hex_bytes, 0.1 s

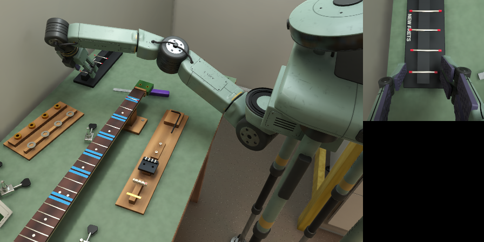R -294 787 1027, 15 88 45, 95 0 -31, 57. Base. Camera 1750, 6 71 70, 100 -9 0

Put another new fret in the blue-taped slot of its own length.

8008008008008008009C6800800800
